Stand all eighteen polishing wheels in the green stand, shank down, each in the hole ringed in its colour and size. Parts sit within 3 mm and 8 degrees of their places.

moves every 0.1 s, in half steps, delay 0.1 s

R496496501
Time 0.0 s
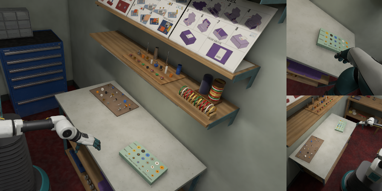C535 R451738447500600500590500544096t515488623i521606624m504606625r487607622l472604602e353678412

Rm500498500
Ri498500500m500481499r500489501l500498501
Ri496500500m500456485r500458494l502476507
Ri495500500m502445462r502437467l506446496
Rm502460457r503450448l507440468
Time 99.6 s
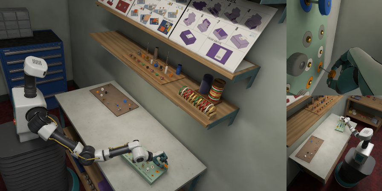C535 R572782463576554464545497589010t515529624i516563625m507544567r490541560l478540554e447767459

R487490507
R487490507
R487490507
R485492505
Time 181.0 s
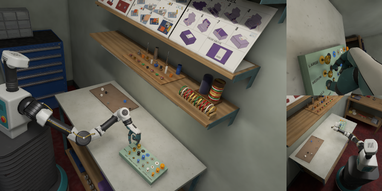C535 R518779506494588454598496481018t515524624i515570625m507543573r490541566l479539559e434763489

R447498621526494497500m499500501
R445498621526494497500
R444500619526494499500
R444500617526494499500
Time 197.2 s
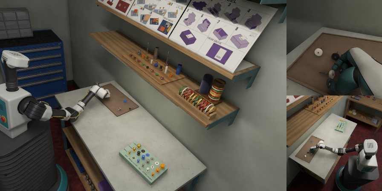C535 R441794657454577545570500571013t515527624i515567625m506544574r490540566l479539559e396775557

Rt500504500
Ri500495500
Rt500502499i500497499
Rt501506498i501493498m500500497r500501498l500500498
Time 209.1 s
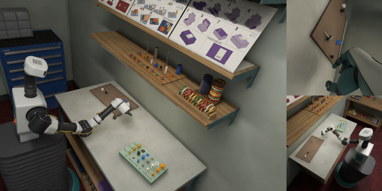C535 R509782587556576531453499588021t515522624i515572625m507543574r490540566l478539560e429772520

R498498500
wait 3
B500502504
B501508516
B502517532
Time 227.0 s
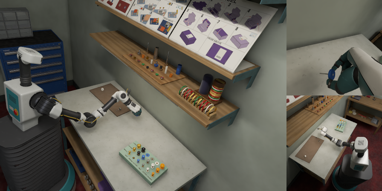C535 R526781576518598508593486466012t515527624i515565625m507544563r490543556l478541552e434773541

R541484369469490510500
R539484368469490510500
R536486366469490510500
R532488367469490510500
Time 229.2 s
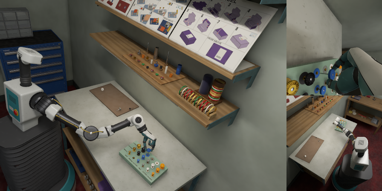C535 R545777489499585447600500499013t515527624i515565625m507545563r490543556l478541552e446756495

hold
hold
R496498499
R494502499502500498500
R494506499
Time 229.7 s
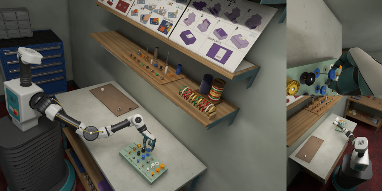C535 R545778489499585447600500498013t515527624i515565625m507545563r490543556l478541552e446756494

R495504497
R496504499
R496504501
R496502501
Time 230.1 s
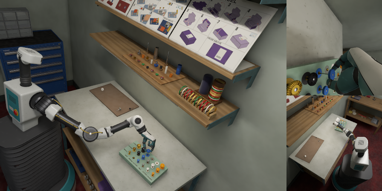C535 R545780489500585447600499498013t515527624i515565625m507545563r490543556l478541552e445756493

R496502499
R496502499
R496506499
R496506499
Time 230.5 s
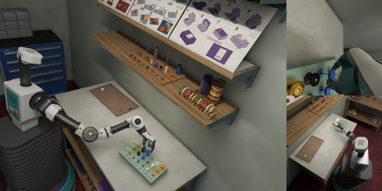C535 R545781489500585447600499499013t515527624i515565625m507545563r490543556l478541552e445757493

R496508499t502509498
R496508499
R494510499
R496510499
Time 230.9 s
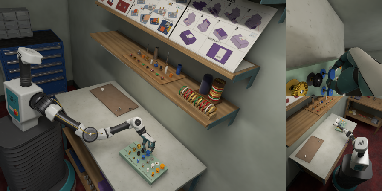C535 R545784489500585447600499499012t516527624i515565625m507545563r490543556l478541552e445758493

R496506501
hold
hold
R496496499
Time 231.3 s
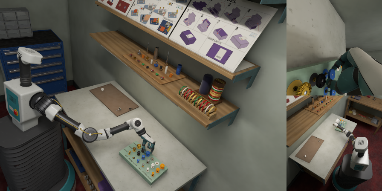C535 R545785489500585447600499499012t516527624i515565625m507545563r490543556l478541552e444758493

hold
Rt500506499i501494499
Rt500502500i500498500
R496494499t500499500i500501500
R496492499t500497500i500503500
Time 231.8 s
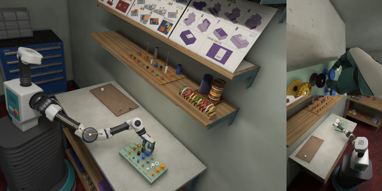C535 R545785489500585447600499499014t515526625i515566626m507545563r490543556l478541552e444758493

R496488501t500495500i500505500
R493472506502500498500t500494500i500507500m500500502r500499502l500500502
R487456519505504497500t500497500i500505500m500498507r501497504l500499503
R473456558516512491500m500498508r500498506l500499503
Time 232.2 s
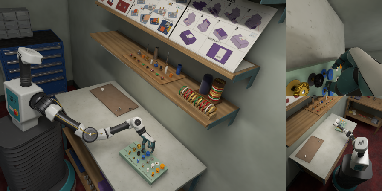C535 R544781491500586448600498498022t515521625i515573626m507544566r490541559l478541553e445757492

R461468598526520487500m500500507r500499503l501497504
R450482624531526483500m500501504r500500502l501498503
R448488629533528481500r500500502l501499503
R449494631533528481500
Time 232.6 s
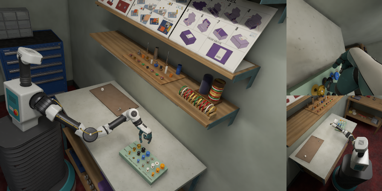C535 R538777509503593463598491484023t515521625i515573626m507543573r490540562l479538557e444760496

R448496629533528483500m500500501r500500502
R449498631533528483500r500500502l500500501
R448500629533526483500r500500502
R449502631533526481500
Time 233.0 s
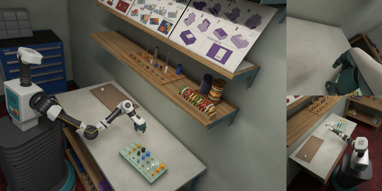C535 R529777536510598483592485463023t515521625i515573626m507543574r490540565l479539559e441769511

R448504629533526481500
R448504629533528483500
R448506627533528483500
R448506629533526483500
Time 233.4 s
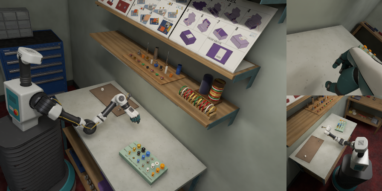C535 R518779565522597505579485441023t515521625i515573626m507543574r490540566l479539559e432777536

R448510629533526481500
R448510629533526481500
R448512629533526481500
R448514627533526483500
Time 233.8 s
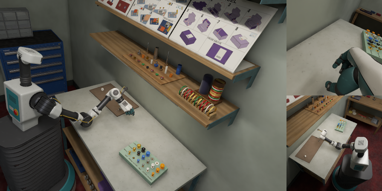C535 R509781591536591520566490426023t515521625i515573626m507543574r490540566l479539559e420779555

R449516622531526483500
R460514596526520487500
R473512567518512490500
R486508531509506494500
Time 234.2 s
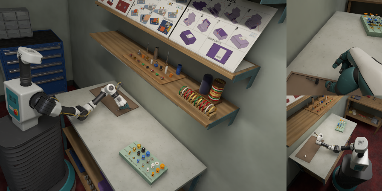C535 R502785611548583530554499416023t515521625i515573626m507543574r490540566l479539559e411776567

hold
hold
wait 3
R500496498
hold
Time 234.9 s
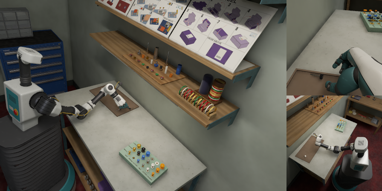C535 R501785612549582530554499416023t515521625i515573626m507543574r490540566l479539559e410776567

hold
hold
R512504510502498500500t500506500i500493500
R528516519
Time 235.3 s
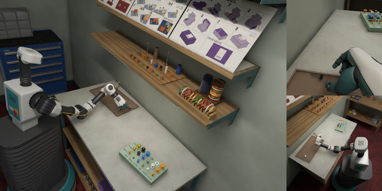C535 R502785612549582530554499416023t515521625i515573626m507543574r490540566l479539559e410776567

R537530523500496500500t500505500i500493500
R531536520500496500500t500503499i500495499
R519530513500496500500t500507499i501492498m500500498r500500498l500501499
R505518505t500501500i500500499m499500500r500500501l500500501
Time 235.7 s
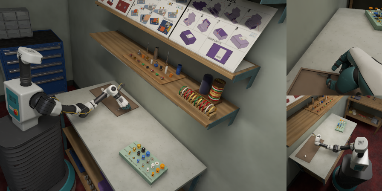C535 R508792617548582532556500417011t516528624i515564625m507543574r490540566l479539559e414771569

R498506500i500502500r500500501
Rm500500501
hold
hold
Rt500506500i500497501
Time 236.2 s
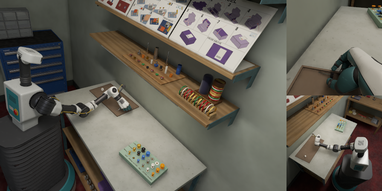C535 R509794617548582532556500417011t515528624i516564625m506544574r490540566l478539560e414771569

R498496498
Ri500495500
Rt499505500i500493500
Ri501493500
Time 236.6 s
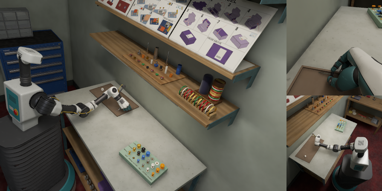C535 R509794617548582532556500417004t516533625i516561626m506544574r490540566l478539560e414771569

Rt500503499i501495498m500500499r500500499l500501499
R496494501m500500498r500500497l501501498
R498486500m500500497l501500497
R496474501m500500497r500500497l500500497
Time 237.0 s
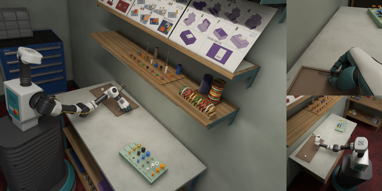C535 R509793617547582532556500417003t515534624i516561626m506544572r490540564l479539558e414771569

R496464501
R496468499t500503499m500500498l500501499
Ri500499500r500501499
Rt500502501i500499501m500500504r500500504l500500504
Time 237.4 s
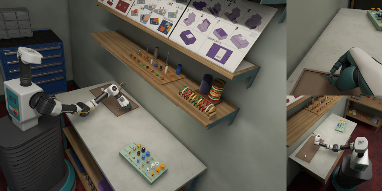C535 R509788617548582532556500417000t515537623i516556624m507544569r490541562l479540556e415770569

Rl500499504
Rt500503501i500498501
Rt500501500i500499500
R496494499498494500500t500488500i499512500
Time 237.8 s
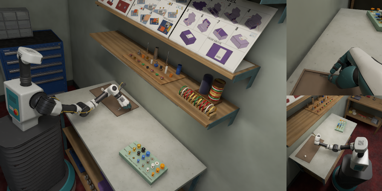C535 R509789617548582532556500417000t515539625i516555626m507544574r490540566l478539560e415770569

R495494497496484501500
R497492496491472504500
R497490495487460505500
R497486496485450507500
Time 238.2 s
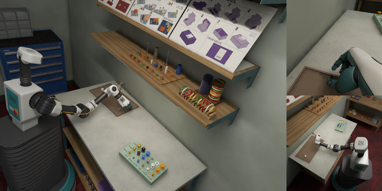C535 R509788617540585535569497428013t515527625i515567626m507544574r490540566l478539560e415773566

R495488495485446507500
R495486495485446507500
R495488495483444506500
R495488497483444506500
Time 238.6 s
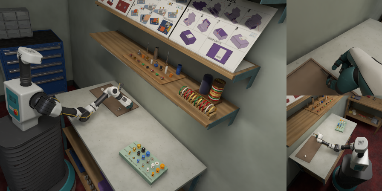C535 R507786616522590537591495458014t515527625i515567626m507544574r490540566l478539560e417777561

R495488497483444507500
R496488499483442507500
R496488499483440507500
R496492499485448507500
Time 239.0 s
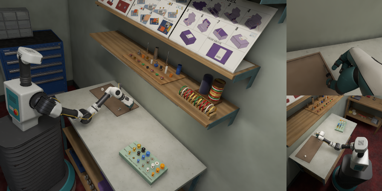C535 R506785616506594532600496492014t515527625i515567626m507544574r490540566l478539560e421776557

R496492499489460504500
R496494499492476502500
hold
hold
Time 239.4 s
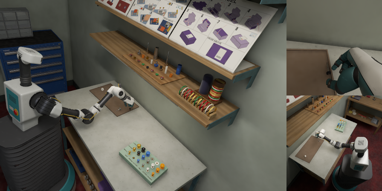C535 R506785615496597526599499516014t515527625i515567626m507544574r490540566l478539560e425774555

hold
R507508505500502500500
R514522509500504500500
R512534510500504502500
R506534507
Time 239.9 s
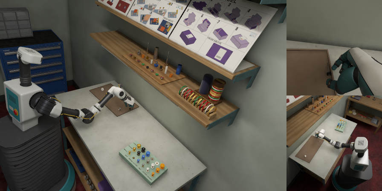C535 R508788616496597525599500515014t515527625i515567626m507544574r490540566l478539560e425773556

R501526504502502500500
R496514501500504498500
R495506503500510498500
R491502506500520500500
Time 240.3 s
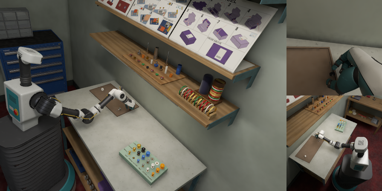C535 R508793617497597526599500512014t515527625i515567626m507544574r490540566l478539560e424774556

R490502510500528500500
R488502513500534500500
R489502515500536500500
R493494514500536500500
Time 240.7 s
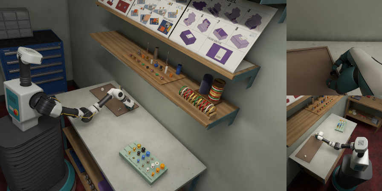C535 R507794619502597526600500493014t515527625i515568626m507544574r490540566l478539560e421773561

R493494514500536500500
R493496514500536500500
R494496511500534500500
R496494509500528500500
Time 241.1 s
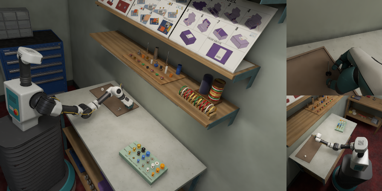C535 R507794622508596525595500469014t515527625i515568626m507544574r490540566l478539560e419768567

R497490505
R496484503500506500500
R496476499
R496468499
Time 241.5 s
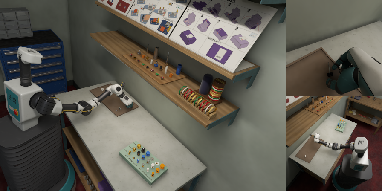C535 R507793623510596524592500460014t515527625i515568626m507544574r490540566l478539560e419765570

R492462500
R485464499
R481470498
R483480497
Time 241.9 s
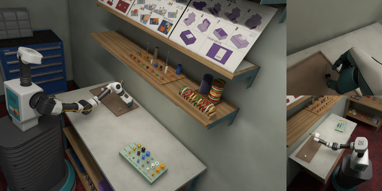C535 R506787623510596524592500460014t515527625i515568626m507544574r490540566l478539560e419765570

R487488498
hold
hold
R498494498
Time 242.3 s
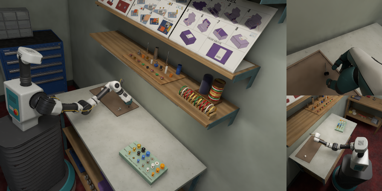C535 R503785623510597524592500460014t515527625i515568626m507544574r490540566l478539560e418766570

hold
R498494500497494496500i500499500
R498496500493484493500
R498496502486470491500
R500496502481456486500
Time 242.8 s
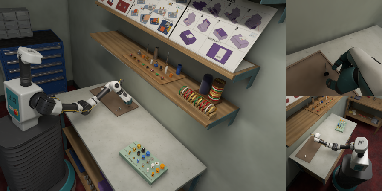C535 R503785623511597522594497466014t515526625i515567626m507544574r490540566l478539560e417767570

R501494504476444482500
R498496502474440481500
R498494502474440481500
R498496502476442480500
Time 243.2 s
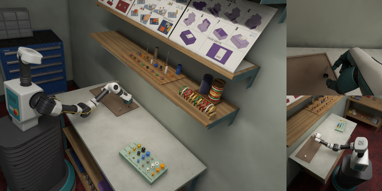C535 R504785623516598511599483504014t515526625i515567626m507544574r490540566l478539560e416772566

R499496504476442482500
R496498503476442482500
R498494502476444482500
R498496502476444482500
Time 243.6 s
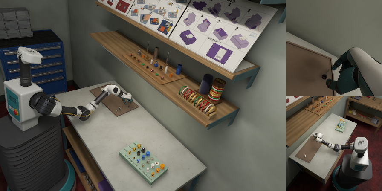C535 R505785623526597503586476544014t515526625i515567626m507544574r490540566l478539560e417776562

R498496502476444482500
R498498500476446482500
R498496500476446482500
R496496501476446484500
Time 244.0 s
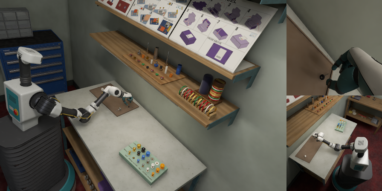C535 R505784624535594499565477573014t515526625i515567626m507544574r490540566l478539560e418777559

R498496500476446484500
R498498500478446484500
R498498500478444482500
R498498500476444482500
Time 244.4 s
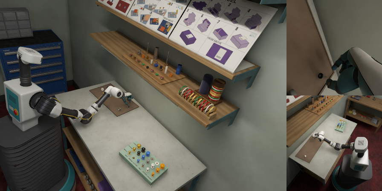C535 R506785624546589499532485594014t515526625i515567626m507544574r490540566l478539560e421776556

R498498500478452484500
R500498500484462489500
R498498498491476494500
R498496498495488497500
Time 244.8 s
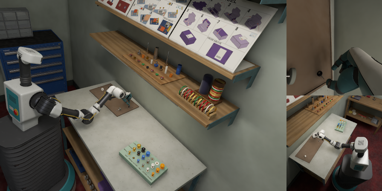C535 R506785624555584503498497600014t515526625i515567626m507544574r490540566l478539560e425774555

hold
hold
hold
R498512498
R496528499500502500500
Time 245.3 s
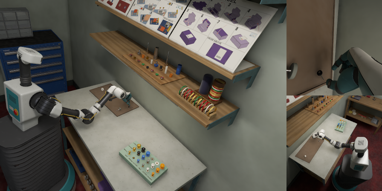C535 R506785624556583504493499600014t515526625i515567626m507544574r490540566l478539560e425774555

R496540499
R496536501500502498500
R498528498
R496516499
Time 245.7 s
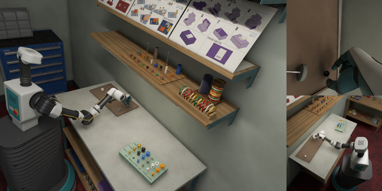C535 R506793624556583503494500600014t515526625i515567626m507544574r490540566l478539560e423777553

R496504501
R496500501
hold
hold
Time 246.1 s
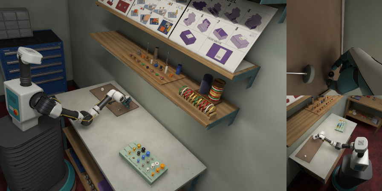C535 R506795624556583503494500600014t515526625i515567626m507544574r490540566l478539560e423777553

Rt500506500i500494500
hold
Rt500506500i500494500
Rt500506500i500494500
Rt500506500i501494500
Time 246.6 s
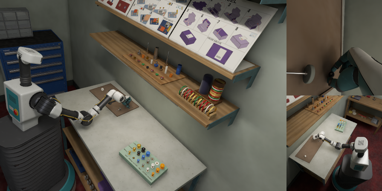C535 R506795624556583503494500600006t515532625i515561626m507544574r490540566l478539560e423777553

Rt500503499i500496499
Rt501504498i501495498m500500498r500500498l501500498
Rm500500497r500500497
R497484496500502502500m500500497l501500497
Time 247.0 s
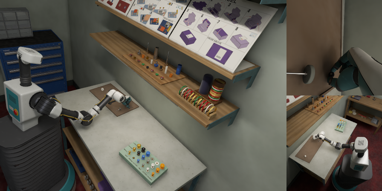C535 R506795624556583503494500600004t515532625i516559626m507544572r490540564l479539558e423777553

R498460490501502506500m500500498r500501498
R496436472504506518500
R497422444508514539500m500500499r500501498l500501499
R494424420509518555500
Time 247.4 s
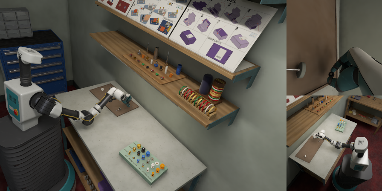C535 R505785619546589503499497600004t515532625i516559626m507544570r490541562l479539556e428774551

R496432407511520563500
R494446407511520563500
R494452407511522565500
R494456409511522565500
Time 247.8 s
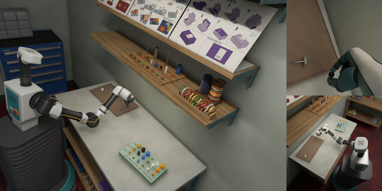C535 R504776604512599506513493599004t515532625i516559626m507544570r490541561l479540556e438768540

R494460407511522565500
R493466405511522565500
R493472405511520563500
R493476416509518557500
